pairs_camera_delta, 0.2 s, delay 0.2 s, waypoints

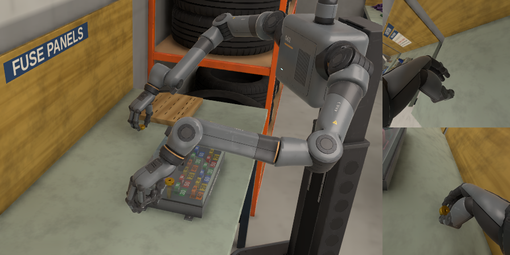R -200 -8 1778, -6 89 46, -74 27 -61, 23, tips 16 27 124, 25 67 125, 6 65 124, -13 41 57. L -116 195 1143, -4 89 46, 87 -19 45, 34, tips 17 -22 124, 26 -72 125, 6 -72 124, -13 -40 67. Base. Camera 872, 5 -88 -46

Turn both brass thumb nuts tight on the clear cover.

R: position x=+7 y=-39 z=-24 rotation rx=+1.3 ry=-14.8 rz=-7.7 grip=-15 thumb thumb_x=+1 thumb_y=+12 thumb_z=-3 index index_x=-1 index_y=-7 index_z=-1 middle middle_x=+0 middle_y=-4 middle_z=-2 ring ring_x=+0 ring_y=+0 ring_z=-1 | L: position x=+16 y=-21 z=+54 rotation rx=+0.4 ry=-14.3 rz=-7.3 thumb thumb_x=+0 thumb_y=+0 thumb_z=+0 index index_x=+0 index_y=+0 index_z=+0 middle middle_x=+0 middle_y=+0 middle_z=+0 ring ring_x=+0 ring_y=+0 ring_z=+0 | base forward=+0 left=+0 turn_left=+0.0
